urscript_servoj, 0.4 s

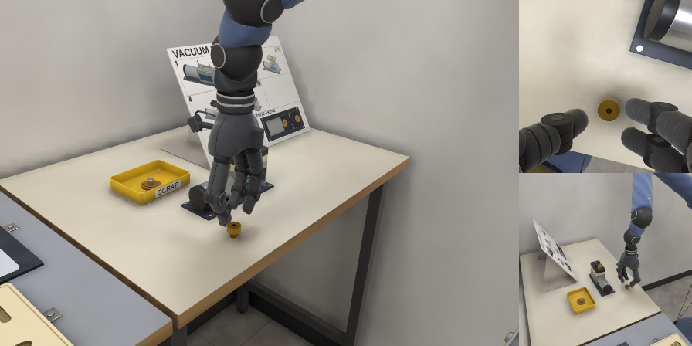R joints 130 15 -127 118 -52 23 -111, 644 -5 64, 0 -1 -100, 48 -88 1, 32, tips 0 -28 177, 15 27 178, -15 26 178. Torso joints 566. Base. Camera 71 351 444, 74 -53 -42, -56 -83 5
servoj([2.2659, 0.2648, -2.2157, 2.0511, -0.9023, 0.4012, -1.9339])
rq_move(201)
set_thumb([0.000, -0.028, 0.177])
set_index([0.015, 0.027, 0.178])
set_middle([-0.015, 0.026, 0.178])
set_torso([0.566])
set_base([0.000, 0.000, 0.0000])

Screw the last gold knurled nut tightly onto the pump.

servoj([2.2630, 0.2655, -2.2172, 2.0512, -0.9016, 0.3984, -1.9341])
rq_move(200)
set_middle([-0.015, 0.027, 0.178])
set_base([0.000, 0.000, -0.0004])
